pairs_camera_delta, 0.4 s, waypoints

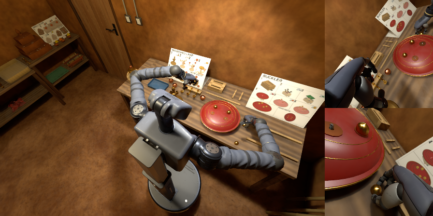R 660 133 1240, 12 59 80, 8 -81 58, 13, tips 15 28 124, 16 67 126, 6 44 69, -10 40 61, -21 39 55. L 206 -154 1148, 12 59 80, -89 42 -17, 29, tips 16 -17 107, 17 -77 108, 6 -44 74, -10 -40 66, -21 -39 60. Base. Camera 1165, -12 -59 -80

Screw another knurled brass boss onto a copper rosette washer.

R: position x=-1 y=-2 z=-4 rotation rx=-0.2 ry=+0.0 rz=+0.0 grip=-13 thumb thumb_x=+1 thumb_y=+11 thumb_z=-3 index index_x=+1 index_y=-12 index_z=-3 middle middle_x=+0 middle_y=+0 middle_z=-4 ring ring_x=+0 ring_y=+1 ring_z=-3 little little_x=+0 little_y=+1 little_z=-3 | L: position x=+0 y=+0 z=+0 thumb thumb_x=+0 thumb_y=+1 thumb_z=+0 index index_x=+0 index_y=+0 index_z=+0 middle middle_x=+0 middle_y=+0 middle_z=+0 ring ring_x=+0 ring_y=+0 ring_z=+0 little little_x=+0 little_y=+0 little_z=+0 | base forward=+0 left=+0 turn_left=+0.0
